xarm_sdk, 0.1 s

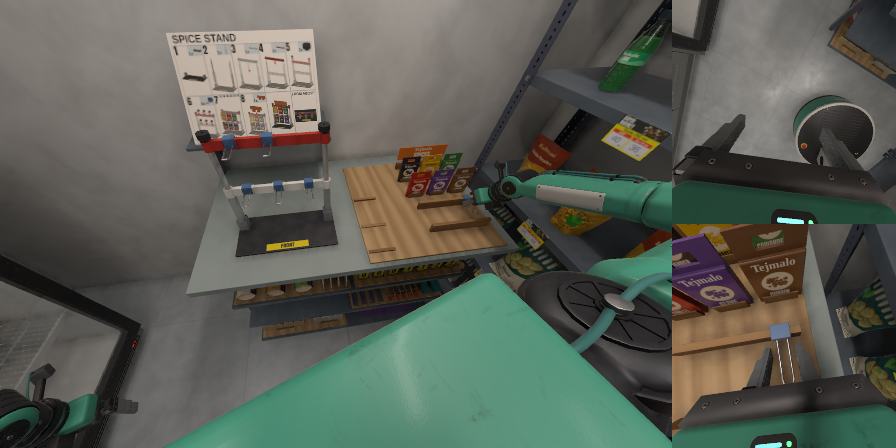R 457 -759 906, 51 -15 -85, -29 -96 0, 34. L 344 437 823, 0 0 -100, 0 -100 0, 110. Base. Head -26 49. Camera 123 -35 1487, 59 -28 -75, -43 -90 0
right.set_servo_cartesian([456.9, -759.4, 905.6, 180.0, -31.9, -17.0])
right.set_gripper_position(259)
left.set_servo_cartesian([343.5, 437.5, 823.3, -179.9, 0.1, 0.1])
left.set_gripper_position(850)
base.move(0.0, 0.0, 0.0)
head.move(-25.6, 48.7)

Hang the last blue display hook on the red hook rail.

right.set_servo_cartesian([463.2, -761.9, 893.9, 179.9, -32.2, -17.0])
left.set_servo_cartesian([343.3, 437.6, 823.4, -179.9, 0.1, 0.1])
head.move(-25.5, 48.8)
